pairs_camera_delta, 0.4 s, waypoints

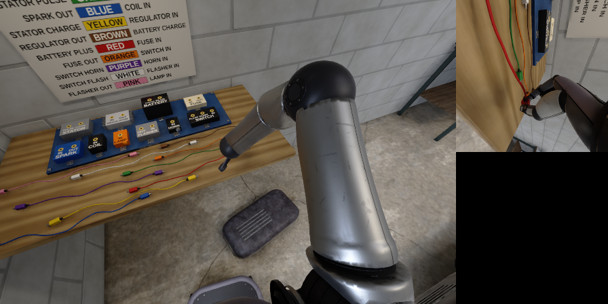R 70 -28 722, 60 29 75, -37 -73 58, 3, tips 13 28 104, 13 49 106, 5 38 53, -8 35 47. Base. Head -14 52. Camera 613, 0 -62 -78

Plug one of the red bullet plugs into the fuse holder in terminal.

position x=-1 y=-54 z=-69 grip=-3 thumb thumb_x=+1 thumb_y=+14 thumb_z=-5 index index_x=+2 index_y=-14 index_z=-5 middle middle_x=+0 middle_y=+0 middle_z=+0 ring ring_x=+0 ring_y=+0 ring_z=+0
